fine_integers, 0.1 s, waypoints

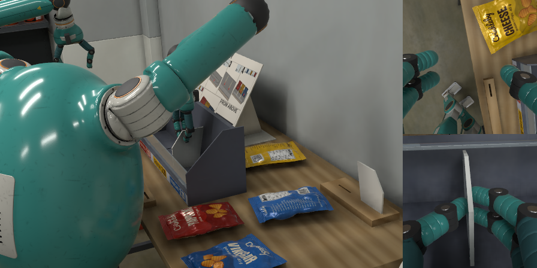R 378 -36 98, 4 7 -100, 47 88 8, 0, tips 0 -9 145, 12 7 146, -12 6 146. L 378 410 255, 24 14 -96, 73 -68 8, 60, tips 0 39 145, 12 -38 147, -12 -38 147. Base. Camera -705 -1018 672, 71 60 -36, 63 -78 -7
37753,-3551,9755,7561,30243,1161,0,0,-863,14474,1152,699,14588,-1152,619,14620,37821,40994,25481,-28154,-12384,-4360,5954,0,3878,14545,1151,-3790,14685,-1152,-3780,14697,0,0,0

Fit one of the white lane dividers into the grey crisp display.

37753,-3551,8555,7550,30240,1161,0,0,1043,13427,1151,-720,13913,-1152,-1064,13736,37831,41005,25507,-28192,-12312,-4340,6007,0,3902,14547,1151,-3825,14688,-1152,-3816,14700,47,4,-2
